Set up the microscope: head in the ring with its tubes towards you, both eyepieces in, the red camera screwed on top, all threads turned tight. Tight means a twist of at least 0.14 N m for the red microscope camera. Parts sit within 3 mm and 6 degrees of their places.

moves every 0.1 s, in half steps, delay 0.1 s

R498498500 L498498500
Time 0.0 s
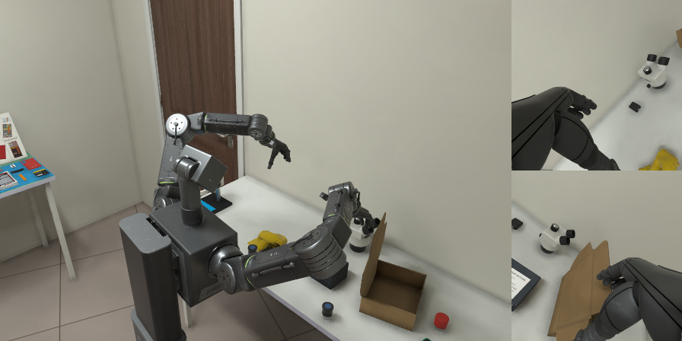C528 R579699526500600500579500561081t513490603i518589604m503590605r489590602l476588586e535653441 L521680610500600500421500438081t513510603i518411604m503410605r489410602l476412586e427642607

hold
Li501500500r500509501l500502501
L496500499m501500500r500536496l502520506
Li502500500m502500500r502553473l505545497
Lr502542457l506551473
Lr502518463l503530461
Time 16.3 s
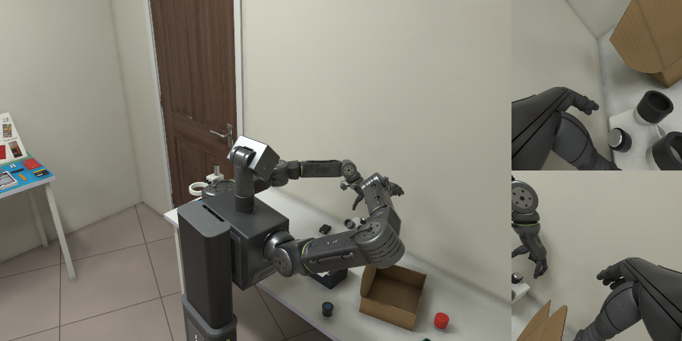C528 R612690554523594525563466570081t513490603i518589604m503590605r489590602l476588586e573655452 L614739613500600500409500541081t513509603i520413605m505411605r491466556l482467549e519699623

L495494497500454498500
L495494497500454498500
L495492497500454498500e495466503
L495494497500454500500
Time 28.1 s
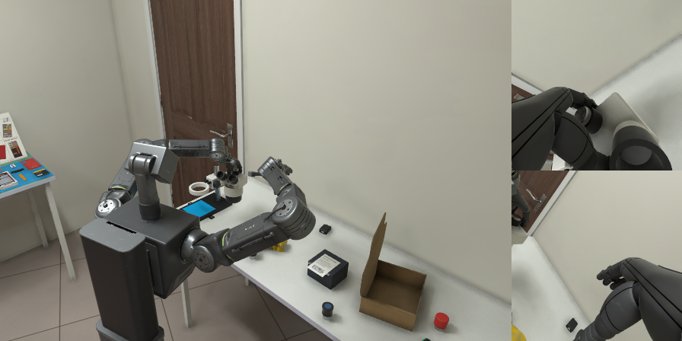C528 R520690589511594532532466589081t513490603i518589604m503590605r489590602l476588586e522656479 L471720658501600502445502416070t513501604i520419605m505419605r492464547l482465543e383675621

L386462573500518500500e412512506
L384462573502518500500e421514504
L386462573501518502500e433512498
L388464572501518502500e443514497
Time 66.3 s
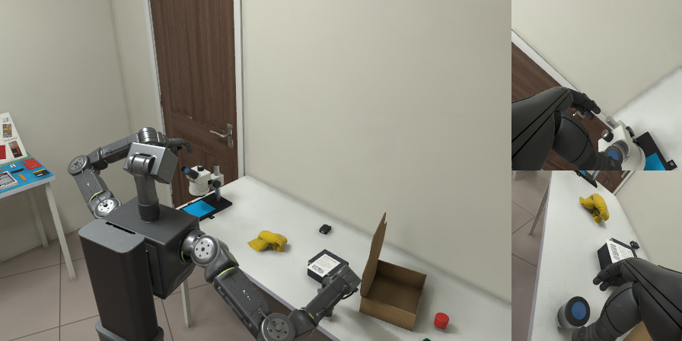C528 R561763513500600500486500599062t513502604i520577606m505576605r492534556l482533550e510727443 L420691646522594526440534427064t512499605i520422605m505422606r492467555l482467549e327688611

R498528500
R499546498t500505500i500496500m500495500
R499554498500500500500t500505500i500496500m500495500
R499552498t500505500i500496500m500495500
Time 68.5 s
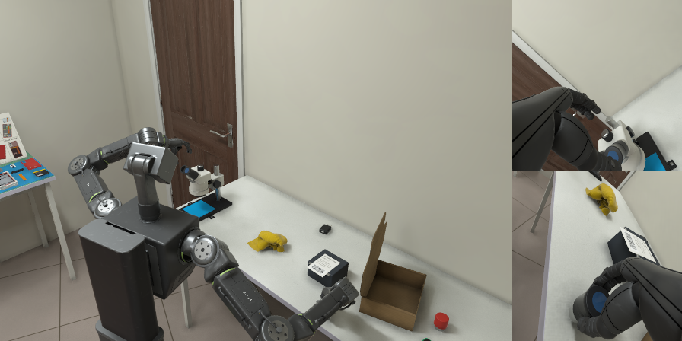C528 R561776513500600500486500599033t513515605i520560605m505560605r492533550l482533545e509730444 L420691646522594526440534427064t512499605i520422605m505422606r492467555l482467549e327688611

R499496498t501518496r500501498l500501498
R500484498t501519496i499492498
R500468500l500501499
R500444500i499491498m499491497r500501499e507482496
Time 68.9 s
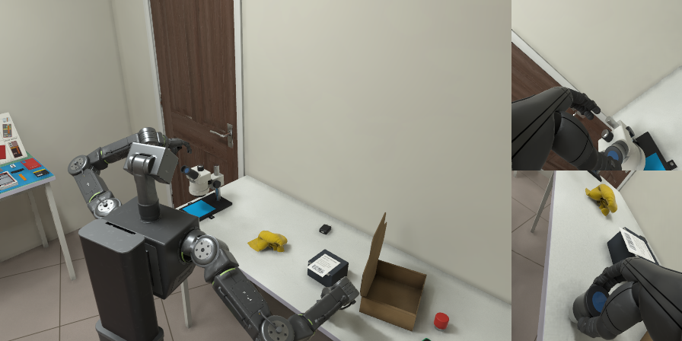C528 R561775513500600500486500599033t513515604i520560605m505560605r492534548l482535543e509730444 L420691646522594526440534427064t512499605i520422605m505422606r492467555l482467549e327688611

R498424500
R498404500t502521495i499490498m500490497
R500394500r499501499e517456496
R502398500e519456498
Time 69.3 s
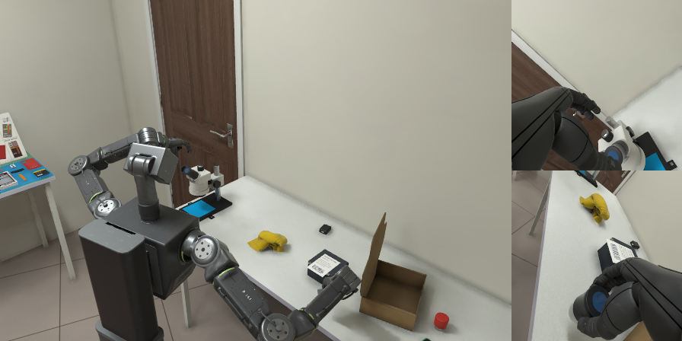C528 R561761513500600500486500599033t513515604i520560605m505560605r492535547l482535543e510727443 L420691646522594526440534427064t512499605i520422605m505422606r492467555l482467549e327688611

R502410500t501521495e518458500
R500430500e514470501
R500450500e512470501
R498472500
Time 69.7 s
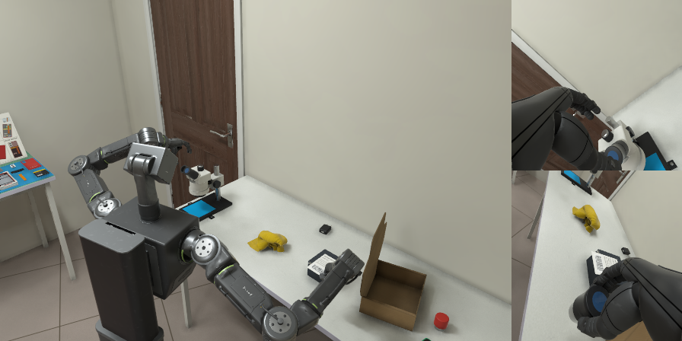C528 R561747513500600500486500599033t513515604i520560605m505561605r491536547l482535543e513720443 L420691646522594526440534427064t512499605i520422605m505422606r492467555l482467549e327688611

hold
R499496498
hold
hold
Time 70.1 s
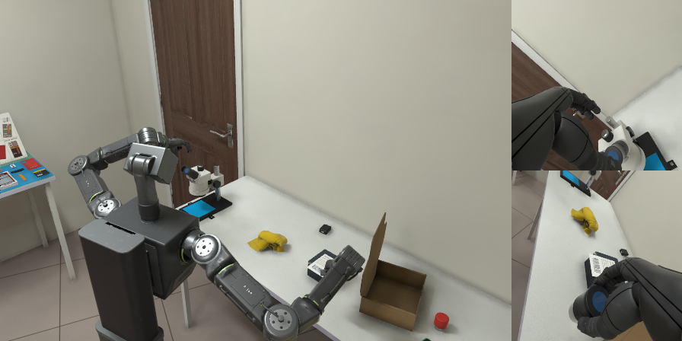C528 R561745513500600500486500599033t513515604i520560605m505561605r491536547l482535543e514717443 L420691646522594526440534427064t512499605i520422605m505422606r492467555l482467549e327688611

hold
B501504502
B503512506
B504522511
R491494504498500500500 B506531515
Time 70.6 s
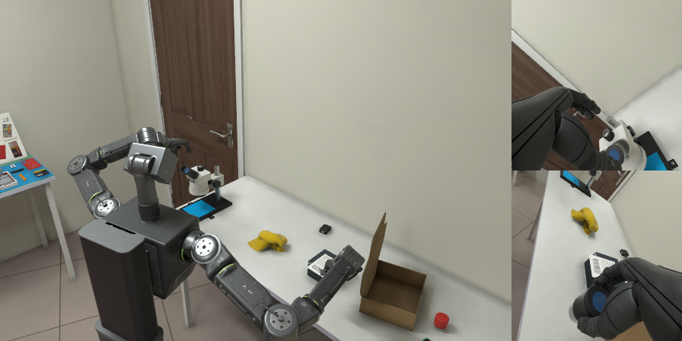C528 R561745515500600500486500599033t513515604i520560605m505561605r491536547l482535543e513717445 L418690647522594526441534427064t512499605i520422605m505422606r492467555l482467549e325688612

B508540519
B509547523
B510553527
B511559529
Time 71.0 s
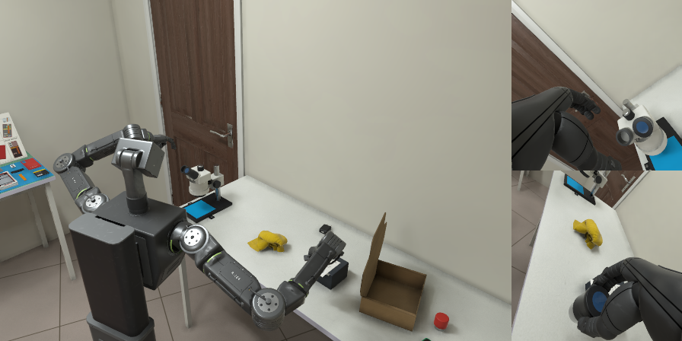C528 R547745534500600500480500598033t513515604i520560605m505561605r491536547l482535543e504717461 L398691658521594527445534424064t512499605i520422605m505422606r492467555l482467549e307688618

B512564531
B512568533
B512570535
B513571536
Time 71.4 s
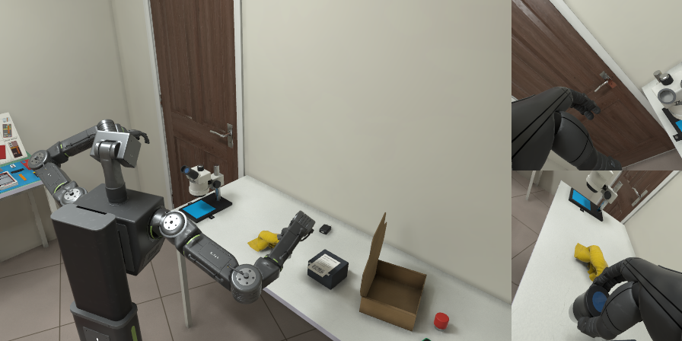C528 R524745563500600499472500596033t513515604i520560605m505561605r491536547l482535543e487717486 L364691673518594529452534419064t512499605i520422605m505422606r492467555l482467549e277688625

B513571536
B513570535
B512568533
B512564531
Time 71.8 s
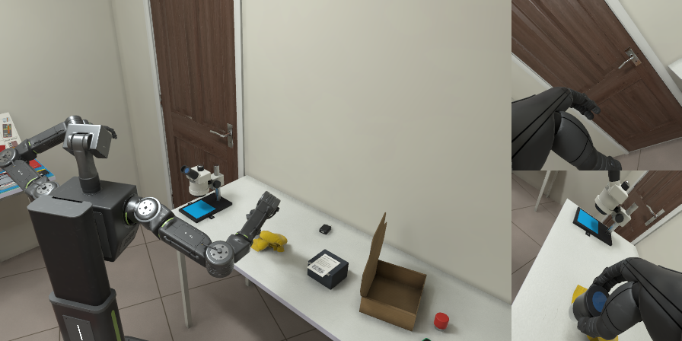C528 R494745594500600499462501592033t513515604i520560605m505561605r491536547l482535543e465717513 L323691687515594531460534415064t512499605i520422605m505422606r492467555l482467549e242688630

B511559529
B510553526
R502500499 B508546523
B507539519
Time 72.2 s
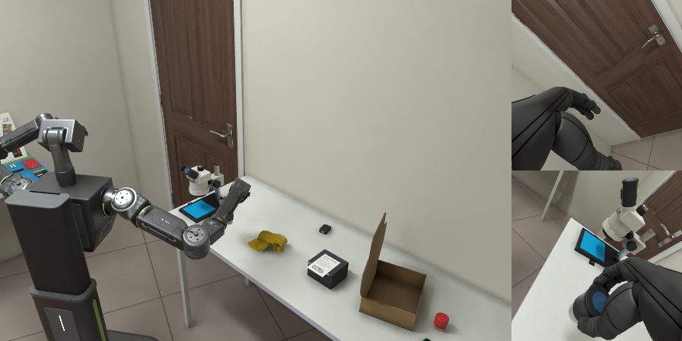C528 R466744617500600499454501589033t513515604i520560605m505561605r491536547l482535543e445717534 L288691695513594532468534412064t512499605i520422605m505422606r492467555l482467549e212688631

B506530515
B505522511
B503512507
hold
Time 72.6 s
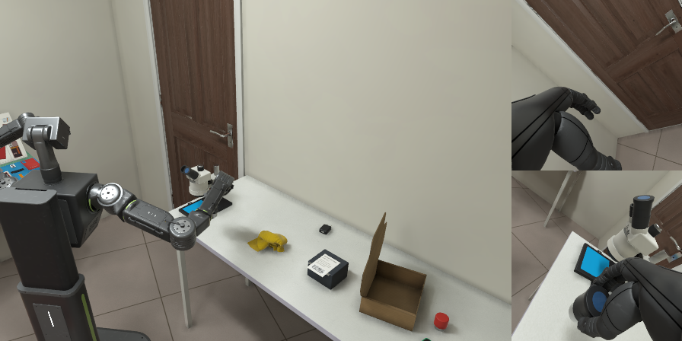C528 R450744628500600499450501587033t513515604i520560605m505561605r491536547l482535543e433717545 L268691698511594532472534410064t512499605i520422605m505422606r492467555l482467549e196688631

hold
hold
hold
hold
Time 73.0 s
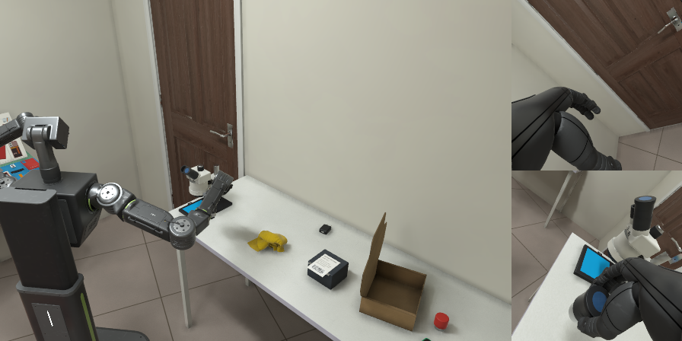C528 R450745629500600499450500586033t513515604i520560605m505561605r491536547l482535543e432717546 L268691698511594532472534410064t512499605i520422605m505422606r492467555l482467549e195688631

R500490508505504497500
R505484520508508494500
R514474534515516489500
R517464547520522484500
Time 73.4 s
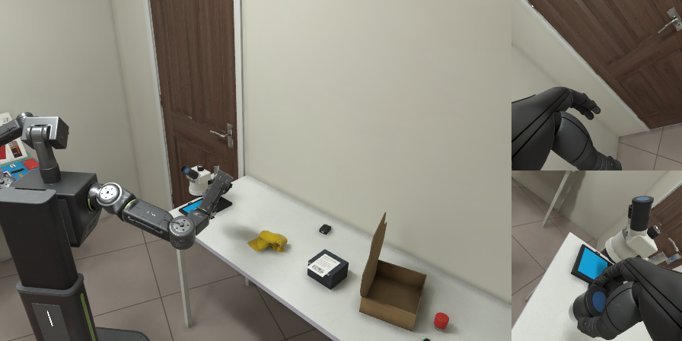C528 R450744631501600501451499587033t513515604i520560605m505561605r491536547l482535543e432717546 L268691698511594532472534410064t512499605i520422605m505422606r492467555l482467549e195688631

R521456559525526481500e504510515
R523452565528528478500e505510520
R525452568530530478500e507510524
R524452570530530478500e508508527
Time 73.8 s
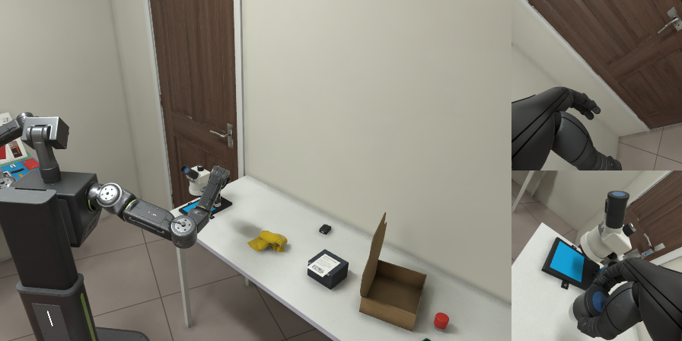C528 R454737641512598513464492593033t513515604i520560605m505561605r491536547l482535543e433718549 L268691698511594532472534410064t512499605i520422605m505422606r492467555l482467549e195688631

R522448571532528479500t502521495e508508527
R518444572534526479500e510498527
R509438572536522478500
R499434572538520478500
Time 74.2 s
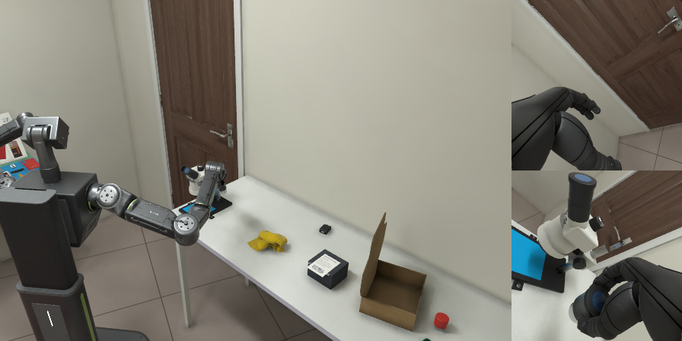C528 R459729654527592527478479595033t513515604i520560605m505561605r491536547l482535543e435719554 L268691698511594532472534410064t512499605i520422605m505422606r492467555l482467549e195688631

R487428569540514479500
R475422568542508479500
R464418563544500482500
R455416559544492482500
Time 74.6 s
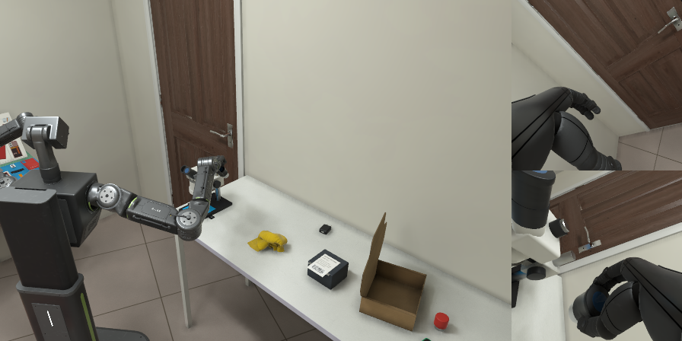C528 R459717667541580543484460590033t513515604i520560605m505561605r491536547l482535543e437716558 L268691698511594532472534410064t512499605i520422605m505422606r492467555l482467549e195688631

R444414552543486484500
R439414547543482486500
R432418541541478485500
R428422536537474484500
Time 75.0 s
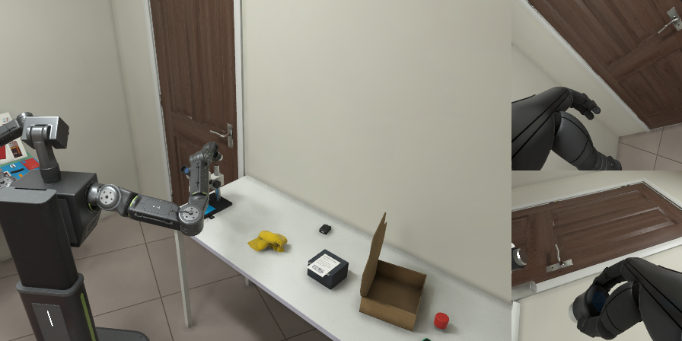C528 R450702678545562564474441576033t514515604i520560605m505561605r491536547l482535543e438714562 L268691698511594532472534410064t512499605i520422605m505422606r492467555l482467549e195688631

R420426532533470483500
R417432529528468484500
R412442524525464483500
R407452517519462482500
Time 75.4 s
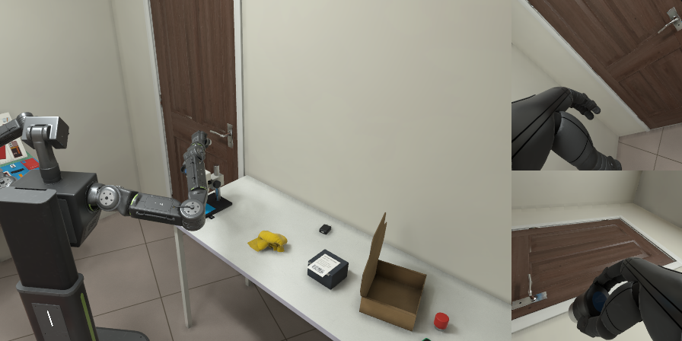C528 R437688685538544582457431557033t514515604i520560605m505560605r491536547l482535543e439711566 L268691698511594532472534410064t512499605i520422605m505422606r492467555l482467549e195688631

R405466510513460479500
R404476504507460479500
R406488498501460478500
R407498492495462478500
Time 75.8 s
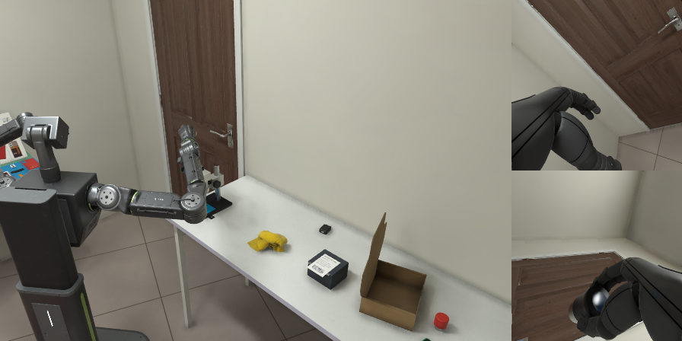C528 R421681687522532592437433539033t514515604i520560605m505560605r491536547l482535543e440705569 L268691698511594532472534410064t512499605i520422605m505422606r492467555l482467549e195688631

R409506486491462477500
R410514482488462474500
R414518479484464473500
R423522479480468471500
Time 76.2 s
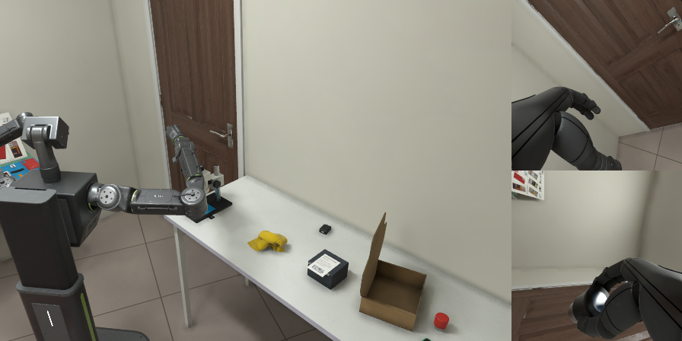C528 R405682686506534594422444526033t514515604i520560605m505560605r491536547l482535543e441701572 L268691698511594532472534410064t512499605i520422605m505422606r492467555l482467549e195688631

R435524478476474470500
R448528477473480469500
R463532475471488466500
R477536474471494466500
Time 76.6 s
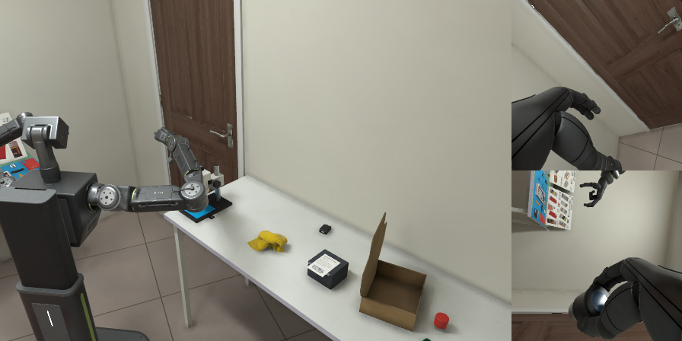C528 R393687683498546589409462518033t514515604i520560605m505560605r491536547l482535543e441697575 L268691698511594532472534410064t512499605i520422605m505422606r492467555l482467549e195688631

R493536476472502464500
R506538477471506466500
R516536477471512466500
R522538478471516466500
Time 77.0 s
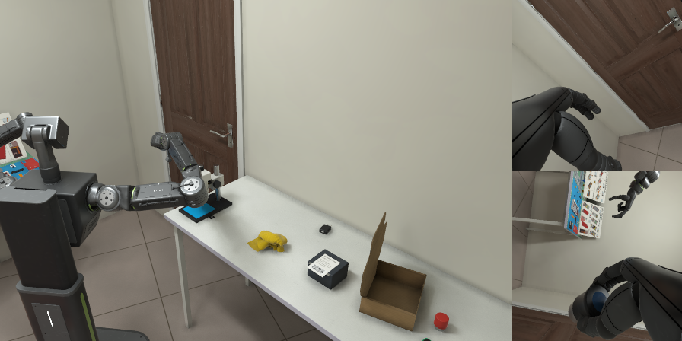C528 R391694679508560580403485521033t514515604i520560605m505560605r491536547l482535543e440693577 L268691698511594532472534410064t512499605i520422605m505422606r492467555l482467549e195688631

R524538479472516464500
R526538479474516465500
R526538477473516467500
R526540479473518467500e497484520
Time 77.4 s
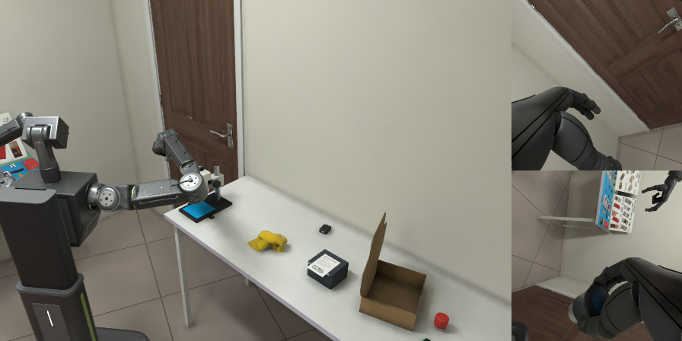C528 R396701675528569567405509530033t514515604i520560605m505560605r491536547l482535543e440690579 L268691698511594532472534410064t512499605i520422605m505422606r492467555l482467549e195688631

R530546487475516469500e497484520
R533550498479514474500
R533546510486508482500
R527538515
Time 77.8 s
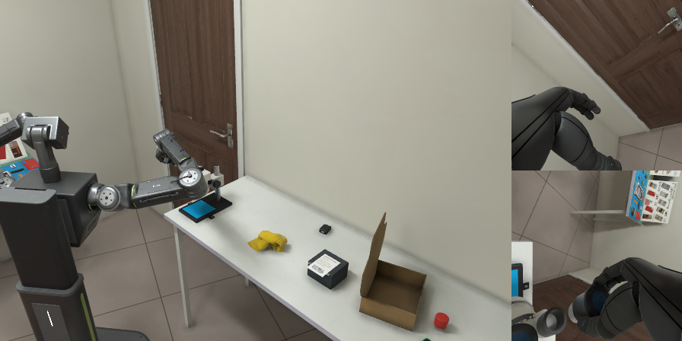C528 R401709672547571553412531536033t514515604i520560605m505561605r491536547l482535543e440687582 L268691698511594532472534410064t512499605i520422605m505422606r492467555l482467549e195688631

R516524510
hold
Rt500521495
hold
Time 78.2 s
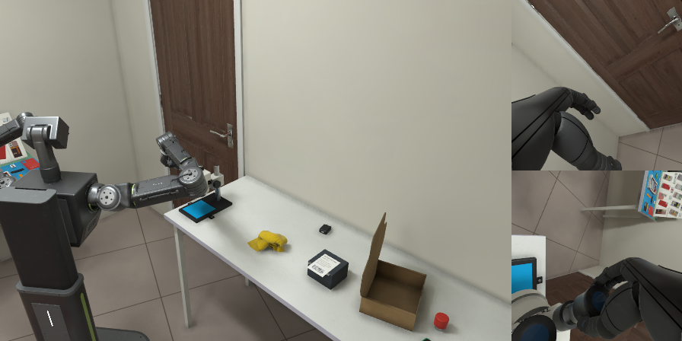C528 R405715674550570550414536537033t514515604i520560605m505561605r491536547l482535543e439687583 L268691698511594532472534410064t512499605i520422605m505422606r492467555l482467549e195688631

hold
hold
R500498498
R503498497502502500500
R505500497
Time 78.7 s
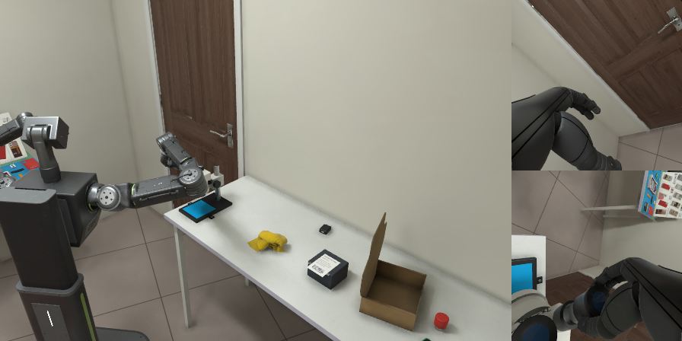C528 R405715674550570550414536537033t513515604i520560605m505561605r491536547l482535543e439687583 L268691698511594532472534410064t512499605i520422605m505422606r492467555l482467549e195688631

R506504499
R505508503
R507508506
R507508506
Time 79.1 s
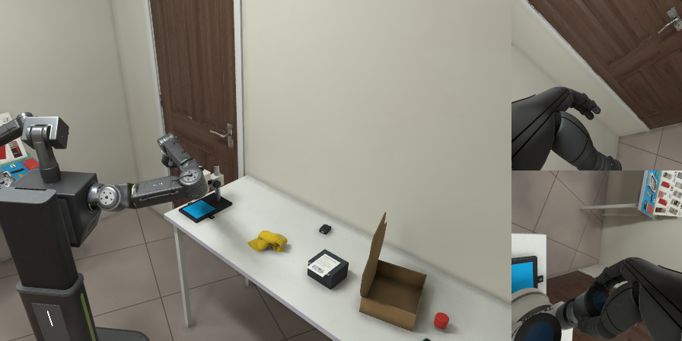C528 R407716675551570550414535538033t513515604i520560605m505561605r491536547l482535543e440688582 L268691698511594532472534410064t512499605i520422605m505422606r492467555l482467549e195688631

R507508506
R505508503
R507508504
R507508504
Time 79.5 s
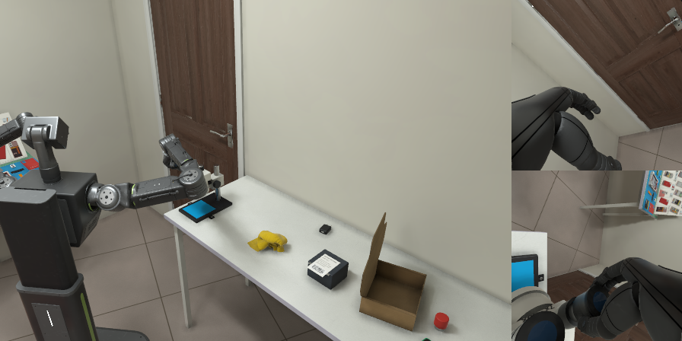C528 R408717676551570550414535537033t513515604i520560605m505561605r491536547l482535543e440688583 L268691698511594532472534410064t512499605i520422605m505422606r492467555l482467549e195688631

R507510506
R507510506
R507508506
R507508504
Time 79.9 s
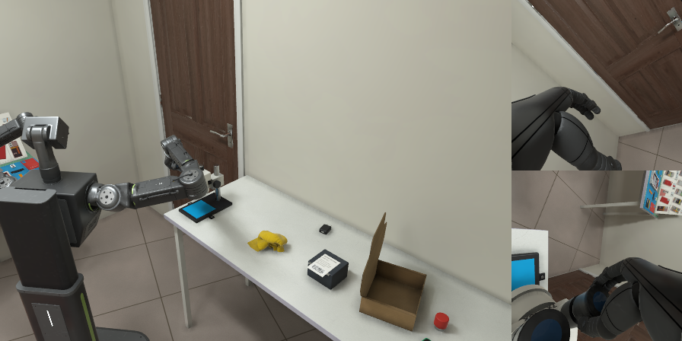C528 R409719677551570550414535538033t513515604i520560605m505561605r491536547l482535543e440688583 L268691698511594532472534410064t512499605i520422605m505422606r492467555l482467549e195688631

hold
R502502500
hold
hold
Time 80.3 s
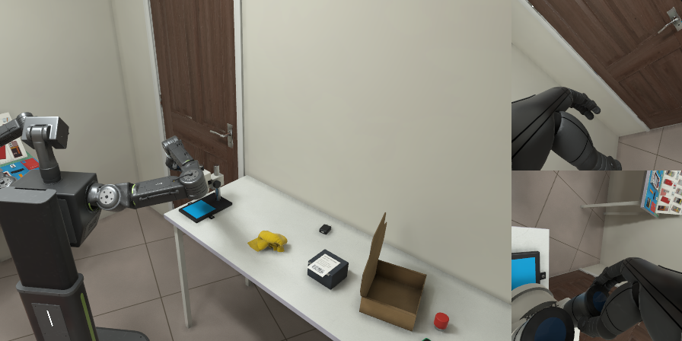C528 R410720678551570550414535537033t513515604i520560605m505561605r491536547l482535543e440688583 L268691698511594532472534410064t512499605i520422605m505422606r492467555l482467549e195688631

R500498498498498500500t501513498i499494499m500494499
R500498498497496497500t500502500i500499500m500499500
Rt500499500i500501500m500501500
Rt500499500i500501500m500501500
Rt500498500i500502500m500502500
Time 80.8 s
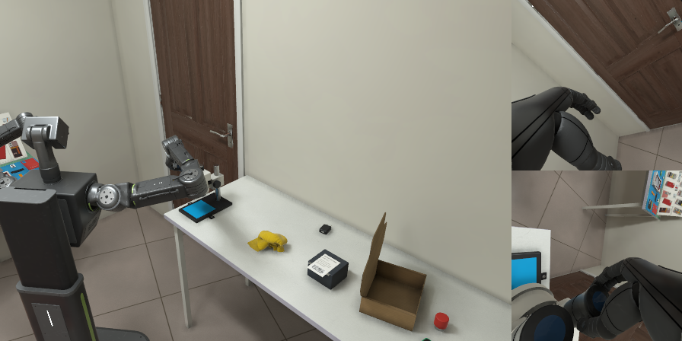C528 R410720678551570550414537536036t513514605i520562606m506562606r491536547l482535543e440688584 L268691698511594532472534410064t512499605i520422605m505422606r492467555l482467549e195688631

Rt500498500i500502500m500502500
Rt500493500i500508500m500508500r500500501l500499502
Rt500493500i500509500m500509500r500499503
Rr500498506l501498505
Rl500500503
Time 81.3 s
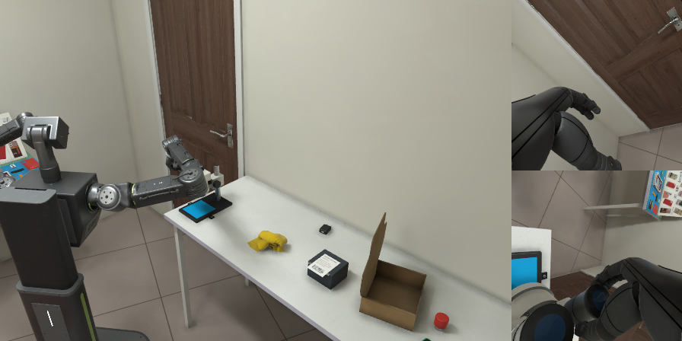C528 R410720678551570550414537535049t513508605i520570606m506570606r491535548l481534544e439688584 L268691698511594532472534410064t512499605i520422605m505422606r492467555l482467549e195688631

Rt499500500l500500503
Rr500500502
Re498490501
R499500498r500500502e497478497
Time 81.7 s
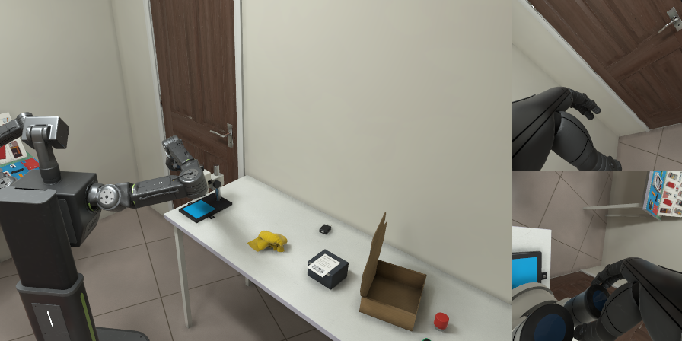C528 R410720678551570550414537535054t512506605i520572606m506573606r491534553l481534548e439688584 L268691698511594532472534410064t512499605i520422605m505422606r492467555l482467549e195688631

R499500498500498500500l501500501e493466496
Re491458494
R499498498e487448495
Rl500499501e483436494
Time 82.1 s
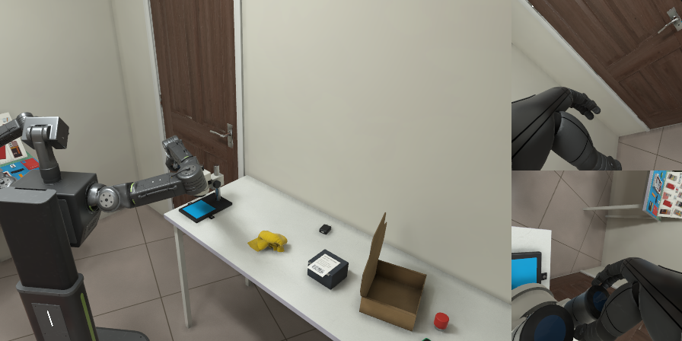C528 R410721678550570550414537535054t512506605i520572606m506573606r491534555l482534549e439683583 L268691698511594532472534410064t512499605i520422605m505422606r492467555l482467549e195688631

Rt500498500i500502500m500501500e477426494
R494488490t500493500i500507500m500506500e478436490
R484474482e482456488
R484452465500504502500
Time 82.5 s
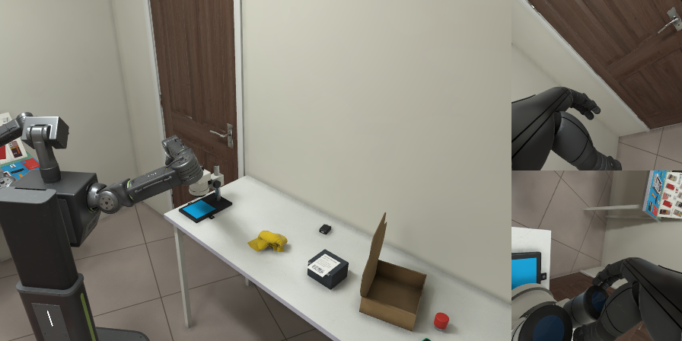C528 R409720678550570550414537535062t512502605i520577606m506576606r491534555l482533550e435672582 L268691698511594532472534410064t512499605i520422605m505422606r492467555l482467549e195688631

R493434451501506504500
R528424445501512506500
R569424445502518509500
R597428447501524513500e519572455
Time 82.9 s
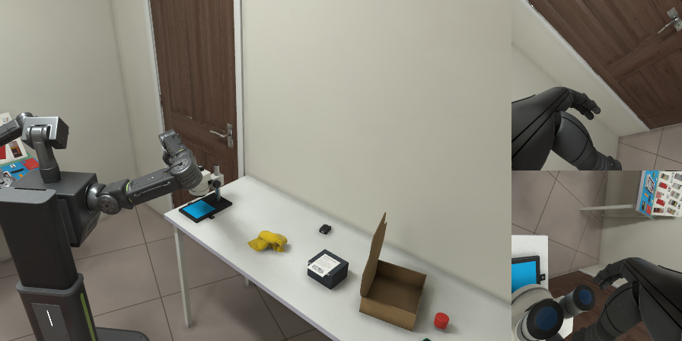C528 R410709670551571549415534539067t512499605i520579606m506579606r491534555l482533550e436673575 L268691698511594532472534410064t512499605i520422605m505422606r492467555l482467549e195688631

R609432450501528515500e507540452
R602438455500534516500e489488450
R590444460502540519500e483466453
R576452465501544521500
